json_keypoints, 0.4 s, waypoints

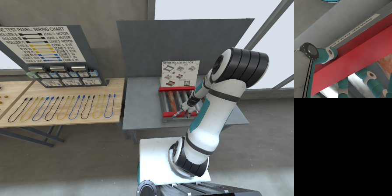R 417 -181 102, 0 0 -100, 100 -1 0, 39, tips 0 -28 147, 113 -37 129, 16 22 147, -16 22 147, -113 -37 129. Base. Camera 16 181 886, 60 -3 -80, -6 -100 0
{"arm": {"points": [416.1, -180.6, 221.7, 386.8, -180.5, 101.5, 446.3, -180.8, 101.8], "thumb": [0.0, -28.4, 147.3], "index": [112.6, -36.9, 129.1], "middle": [16.0, 22.3, 147.1], "ring": [-15.9, 22.2, 147.1], "little": [-112.6, -36.9, 129.1]}, "base": [0.0, 0.0, 0.000]}

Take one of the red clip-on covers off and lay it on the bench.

{"arm": {"points": [417.7, -180.9, 222.1, 397.7, -180.8, 102.2, 437.6, -180.9, 102.1], "thumb": [0.0, 0.9, 127.8], "index": [105.0, -34.2, 135.7], "middle": [0.9, 1.2, 131.4], "ring": [-0.8, 1.1, 131.4], "little": [-105.0, -34.2, 135.7]}, "base": [-0.6, 0.0, 0.000]}
